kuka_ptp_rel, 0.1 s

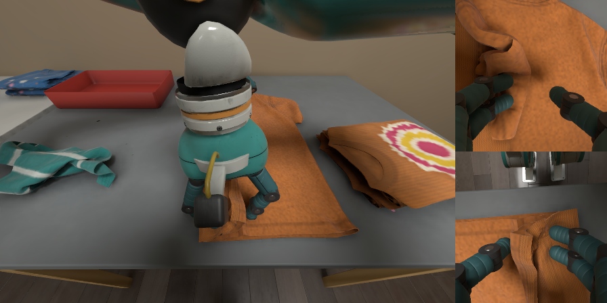R joints 73 25 -78 108 78 -93 6, 284 -7 826, -15 -10 -98, 0 99 -10, 37, tips 0 -27 145, 12 26 147, -12 26 146. L joints 83 27 -85 75 -120 53 -10, 590 -20 841, 44 -21 -87, 2 -97 24, 37, tips 0 28 145, 12 -26 147, -12 -26 147. Torso joints 487. Base. Head 0 45. Camera 189 0 1046, 71 0 -71, 0 -100 0

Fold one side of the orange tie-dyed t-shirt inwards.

R: PTP_REL {A1 -0.07, A2 0.32, A3 0.02, A4 0.32, A5 0.00, A6 0.01, A7 -0.02}
R: GRIP(36.3)
L: PTP_REL {A1 0.10, A2 -0.39, A3 -0.01, A4 -0.26, A5 -0.22, A6 0.17, A7 0.42}
L: GRIP(36.9)
